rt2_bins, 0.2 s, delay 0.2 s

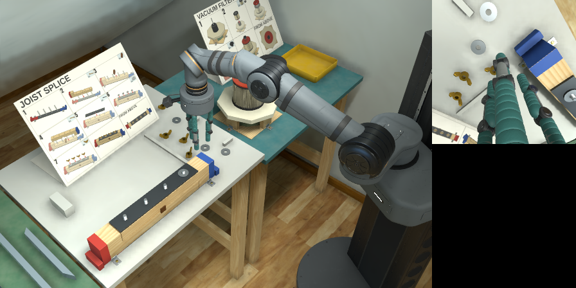R 478 -365 91, 0 0 -100, -45 90 0, 44. Base. Camera 820 678 1107, -26 -68 -69, -93 37 -1

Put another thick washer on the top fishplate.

0 119 116 113 128 128 128 167 128 128 128
